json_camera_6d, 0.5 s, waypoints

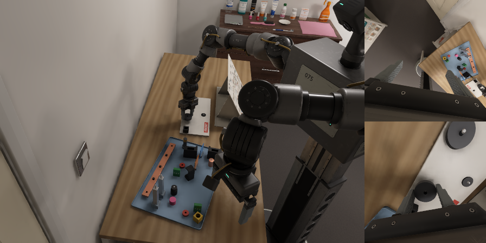R 30 -34 1741, -5 75 66, 79 -37 48, 53. L 115 191 723, -5 75 66, -46 -60 65, 110. Base. Camera 1952, 5 -75 -66
{"right": {"position": [0.030, -0.034, 1.741], "rotation": [-0.606, -0.545, 0.579, 0.794, -0.369, 0.483], "gripper": 0.053}, "left": {"position": [0.115, 0.191, 0.723], "rotation": [-0.888, 0.271, -0.372, -0.458, -0.601, 0.655], "gripper": 0.110}, "base": [0.000, 0.000, 0.000]}

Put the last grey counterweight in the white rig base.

{"right": {"position": [0.030, -0.025, 1.749], "rotation": [-0.605, -0.546, 0.579, 0.794, -0.369, 0.483], "gripper": 0.042}, "left": {"position": [0.115, 0.191, 0.723], "rotation": [-0.888, 0.270, -0.372, -0.458, -0.602, 0.655], "gripper": 0.110}, "base": [0.000, 0.000, 0.000]}
